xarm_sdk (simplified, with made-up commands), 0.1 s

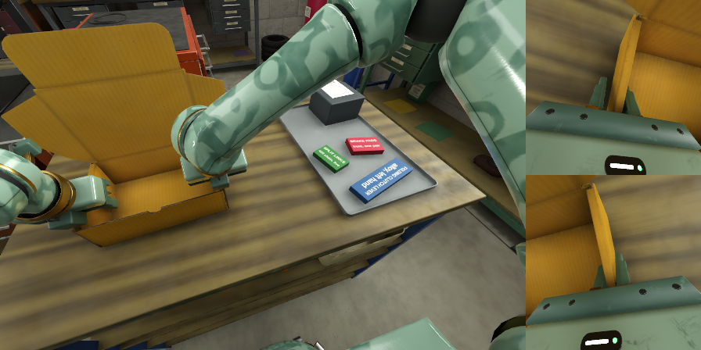R 529 -3 22, 46 3 -89, 6 -100 -1, 9. L 518 240 21, 45 3 -89, 7 -100 0, 24. Base. Head -16 50. Camera 217 -23 378, 62 -18 -76, -27 -96 0
right.set_servo_cartesian([529.3, -3.0, 22.1, -179.6, -27.2, 3.4])
right.set_gripper_position(70)
left.set_servo_cartesian([518.3, 240.2, 21.2, 179.9, -26.9, 3.9])
left.set_gripper_position(188)
base.move(0.0, 0.0, 0.0)
head.move(-16.0, 49.9)

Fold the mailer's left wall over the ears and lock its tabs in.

right.set_servo_cartesian([532.1, -4.5, 15.8, -179.6, -29.1, 2.9])
right.set_gripper_position(49)
left.set_servo_cartesian([526.4, 243.0, 21.5, 180.4, -28.7, 3.7])
left.set_gripper_position(234)
base.move(-0.1, 0.1, 0.0)
head.move(-15.8, 50.0)
